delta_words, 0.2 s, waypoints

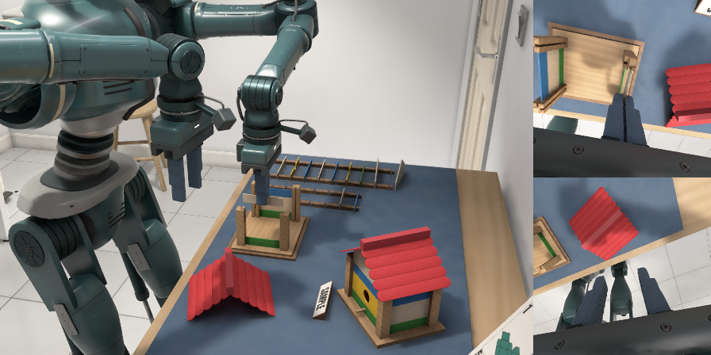R -130 433 855, 0 100 0, -39 0 -92, 40. L -12 544 1026, 0 100 0, -27 0 -96, 1. Base. Camera 1513, 0 44 90, 100 1 0

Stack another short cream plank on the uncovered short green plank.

R right 0 tipaway 0 L left 1 down 8 near 2 ccw 2 close 1 B500500500
